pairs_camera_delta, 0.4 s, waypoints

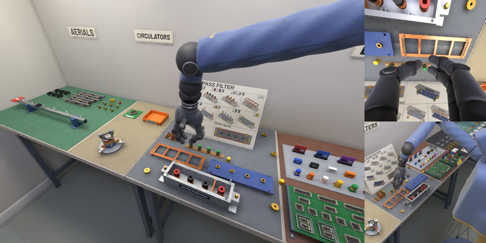R 23 77 703, -2 75 66, -92 -27 28, 13, tips 0 -18 176, 15 17 178, -15 17 178. Camera 577, 0 -82 -57

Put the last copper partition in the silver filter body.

position x=-67 y=-67 z=+122 rotation rx=-4.9 ry=-1.9 rz=+2.1 grip=-1 thumb thumb_x=+0 thumb_y=+1 thumb_z=+0 index index_x=+0 index_y=+0 index_z=+0 middle middle_x=+0 middle_y=+0 middle_z=+0
